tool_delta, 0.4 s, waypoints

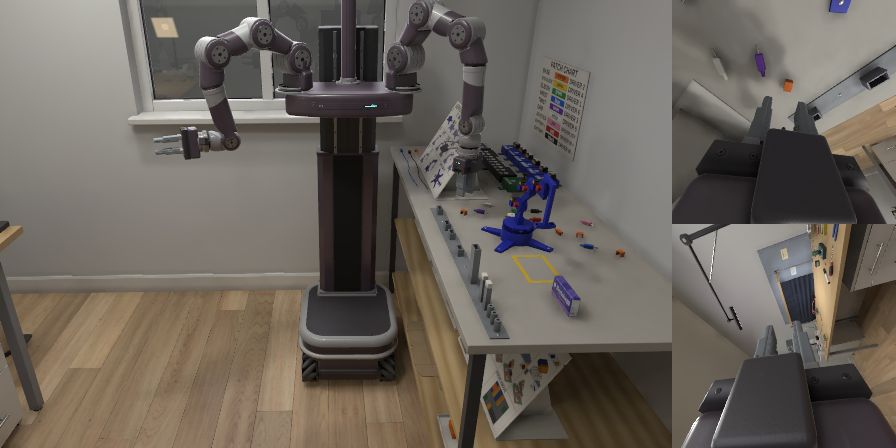R -559 474 1605, -94 0 -35, 3 100 -8, 26. L 425 644 1641, 1 100 0, -77 0 -63, 34. Base. Camera 725, 0 42 91, 100 1 0

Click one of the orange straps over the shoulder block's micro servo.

R495502502500500500500 L503503501501499500500 B501500500
